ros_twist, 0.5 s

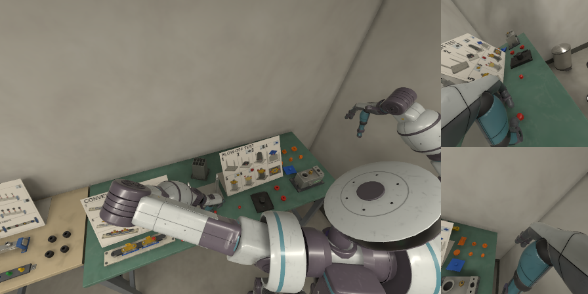R 667 -276 1341, 0 0 -100, 100 0 0, 119, tips 21 -14 152, 30 130 154, 6 130 155. L 381 427 878, -1 0 -100, -63 78 0, 13, tips 24 -35 133, 26 -81 135, 9 -54 92. Base. Camera -167 371 2012, 68 3 -73, 6 -100 1

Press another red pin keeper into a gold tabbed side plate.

right_twist: {linear: {x: 0.000, y: 0.000, z: 0.000}, angular: {x: 0.00, y: 0.00, z: 0.00}}
right_gripper: {position: 0.119}
right_thumb: {thumb_x: 0.000, thumb_y: 0.000, thumb_z: 0.000}
right_index: {index_x: 0.000, index_y: 0.000, index_z: 0.000}
right_middle: {middle_x: 0.000, middle_y: 0.000, middle_z: 0.000}
left_twist: {linear: {x: -0.003, y: -0.003, z: -0.049}, angular: {x: -0.01, y: -0.01, z: 0.02}}
left_gripper: {position: 0.013}
left_thumb: {thumb_x: 0.000, thumb_y: 0.000, thumb_z: 0.000}
left_index: {index_x: 0.000, index_y: 0.000, index_z: 0.000}
left_middle: {middle_x: 0.000, middle_y: 0.000, middle_z: 0.000}
cmd_vel: {linear: {x: 0.000, y: 0.000}, angular: {z: 0.000}}
